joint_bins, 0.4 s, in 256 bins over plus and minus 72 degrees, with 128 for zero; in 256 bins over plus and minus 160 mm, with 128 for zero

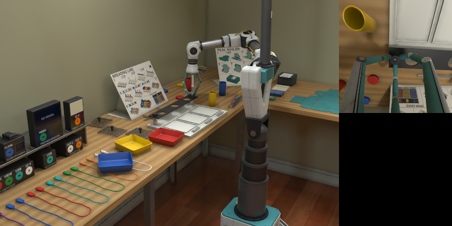R joints 114 53 -117 92 -78 80 152, 553 -269 940, 0 1 -100, 47 88 1, 25, tips 0 -21 198, 16 9 198, -16 9 198. Torso joints 324. Base. Camera -685 2014 1794, 49 -80 -35, -85 -53 0

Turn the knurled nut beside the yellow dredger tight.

128 128 128 128 128 128 130 47 128 114 131 144 136 133 114 138 133 128 128 128 128
